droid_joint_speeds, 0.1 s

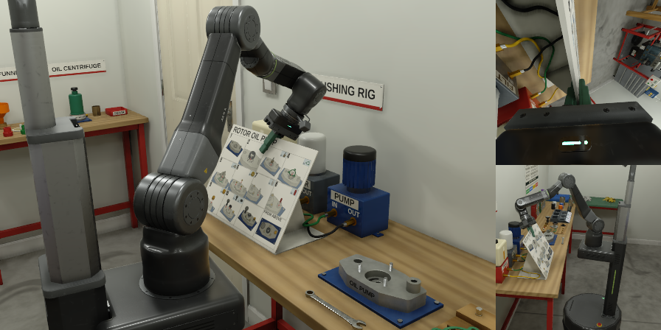R joints -35 45 63 33 90 -64, 457 358 225, -52 30 -80, -86 -15 50, 3. Torso joints 514. Base. Camera -200 -978 651, 39 87 -30, 91 -42 -3

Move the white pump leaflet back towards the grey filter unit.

[-0.01, 0.01, -0.03, -0.01, 0.05, 0.04, 1.00, 0.001, 0.000, 0.000, 0.00]
